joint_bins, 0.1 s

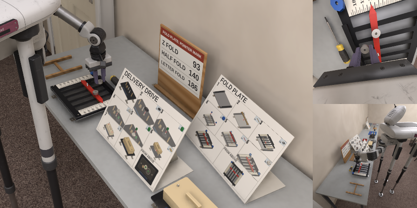R joints -55 109 112 133 90 61 -141, 585 -32 876, 1 0 -100, -92 40 -1, 25. Torso joints 686. Base. Camera -598 -1050 1909, 69 41 -60, 53 -84 3

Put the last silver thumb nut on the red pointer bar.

119 125 127 130 130 130 114 0 128 128 128 128
